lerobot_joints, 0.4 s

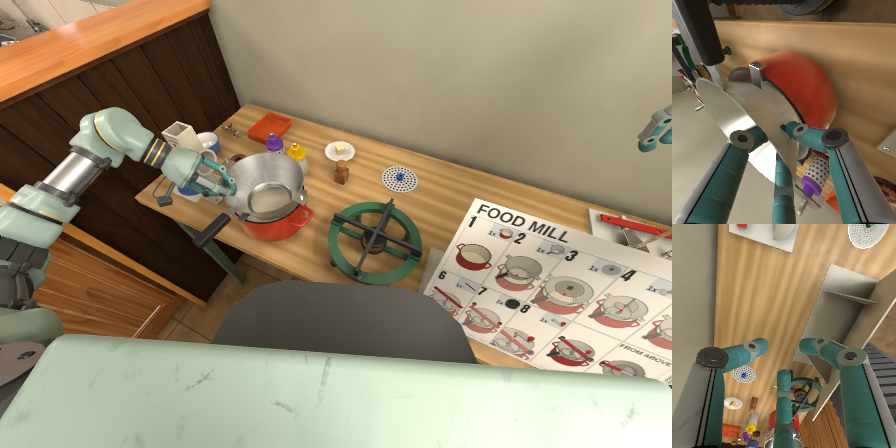R joints 140 65 -127 83 -118 127 3, 440 -505 348, -1 0 -100, -82 57 0, 41, tips 0 -29 147, 25 14 146, -25 14 146. L joints 43 59 -36 90 -104 99 92, 485 304 128, 7 -67 -74, -20 72 -67, 0, tips 0 11 146, 5 -2 146, -4 -3 146. Torso joints 414. Base. Head 4 57. Camera 96 5 596, 54 4 -84, 7 -100 0
{"right_j1.pos": 139.9, "right_j2.pos": 65.3, "right_j3.pos": -127.0, "right_j4.pos": 83.3, "right_j5.pos": -117.8, "right_j6.pos": 127.4, "right_j7.pos": 2.9, "right_grip.pos": 29, "right_thumb_x.pos": 0.0, "right_thumb_y.pos": -28.8, "right_thumb_z.pos": 146.7, "right_index_x.pos": 24.6, "right_index_y.pos": 14.0, "right_index_z.pos": 146.4, "right_middle_x.pos": -24.6, "right_middle_y.pos": 14.0, "right_middle_z.pos": 146.4, "left_j1.pos": 42.7, "left_j2.pos": 59.3, "left_j3.pos": -36.2, "left_j4.pos": 90.3, "left_j5.pos": -104.2, "left_j6.pos": 98.6, "left_j7.pos": 91.8, "left_grip.pos": 0, "left_thumb_x.pos": 0.0, "left_thumb_y.pos": 10.6, "left_thumb_z.pos": 145.8, "left_index_x.pos": 5.4, "left_index_y.pos": -1.8, "left_index_z.pos": 145.5, "left_middle_x.pos": -4.2, "left_middle_y.pos": -2.8, "left_middle_z.pos": 146.1, "t1.pos": 414.0, "forward.pos": 0.0, "left.pos": 0.0, "turn_left.pos": 0.0, "pan.pos": 3.8, "tilt.pos": 56.8}

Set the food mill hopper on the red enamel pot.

{"right_j1.pos": 139.8, "right_j2.pos": 65.2, "right_j3.pos": -127.0, "right_j4.pos": 83.2, "right_j5.pos": -117.8, "right_j6.pos": 127.4, "right_j7.pos": 2.9, "right_grip.pos": 29, "right_thumb_x.pos": 0.0, "right_thumb_y.pos": -28.9, "right_thumb_z.pos": 146.7, "right_index_x.pos": 24.9, "right_index_y.pos": 14.3, "right_index_z.pos": 146.5, "right_middle_x.pos": -24.9, "right_middle_y.pos": 14.3, "right_middle_z.pos": 146.5, "left_j1.pos": 42.9, "left_j2.pos": 59.2, "left_j3.pos": -36.4, "left_j4.pos": 90.1, "left_j5.pos": -104.2, "left_j6.pos": 98.7, "left_j7.pos": 91.7, "left_grip.pos": 2, "left_thumb_x.pos": 0.0, "left_thumb_y.pos": 14.0, "left_thumb_z.pos": 146.1, "left_index_x.pos": 8.5, "left_index_y.pos": -3.5, "left_index_z.pos": 146.0, "left_middle_x.pos": -6.9, "left_middle_y.pos": -4.4, "left_middle_z.pos": 146.6, "t1.pos": 414.0, "forward.pos": 0.0, "left.pos": 0.0, "turn_left.pos": 0.0, "pan.pos": 3.8, "tilt.pos": 56.8}
